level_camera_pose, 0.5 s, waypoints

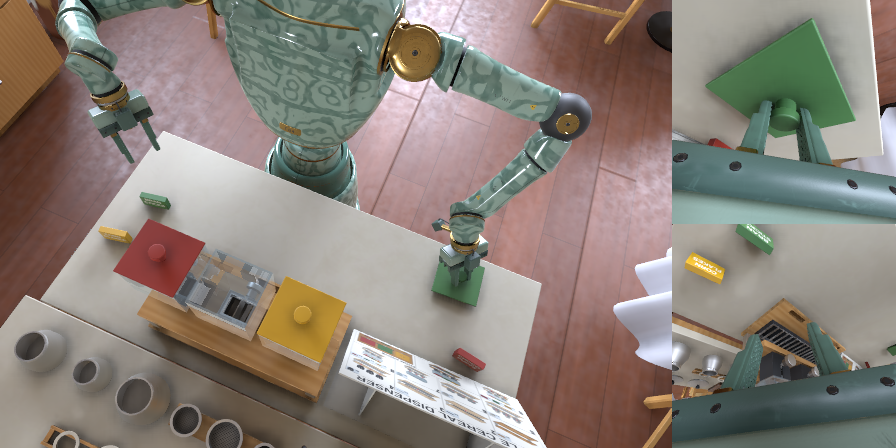R -365 891 584, 24 91 -34, 81 1 59, 50. L 404 1124 387, 18 91 -38, 90 0 43, 28. Base. Camera 1153, 6 90 43, 100 -7 0
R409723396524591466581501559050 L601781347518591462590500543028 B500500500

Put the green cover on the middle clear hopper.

L586760345518591462590500543018
